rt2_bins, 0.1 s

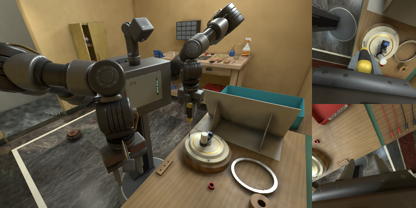R 491 -271 248, 0 0 -100, 0 -100 0, 56. L 349 114 235, 0 1 -100, 95 33 0, 29. Base. Camera 787 -345 634, -75 46 -48, 56 83 -7

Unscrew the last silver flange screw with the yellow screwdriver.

0 128 128 128 128 128 128 125 128 128 128 128 128 83 255 128 128 128
